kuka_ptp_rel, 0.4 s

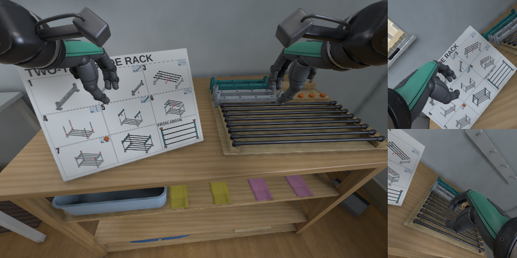R joints 87 60 -46 130 55 -92 56, 525 -189 231, 27 0 -96, 96 0 27, 30, tips 15 24 124, 24 69 125, 6 69 125, -10 40 66, -22 39 60. L joints 108 66 -69 130 61 -83 61, 523 191 231, 26 0 -97, -97 0 -26, 30, tips 15 -25 124, 23 -70 125, 6 -70 125, -10 -40 66, -22 -39 59. Torso joints 156. Base. Head 0 27. Camera 199 1 403, 75 0 -66, 0 -100 0

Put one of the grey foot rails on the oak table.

R: PTP_REL {A1 -0.12, A2 0.10, A3 0.05, A4 -0.31, A5 0.28, A6 0.13, A7 -0.25}
R: GRIP(30.0)
L: PTP_REL {A1 -0.01, A2 -0.40, A3 -0.13, A4 -0.29, A5 -0.16, A6 -0.10, A7 0.02}
L: GRIP(30.4)
SET_base({forward -51.5, left 68.1, turn_left 3.17})
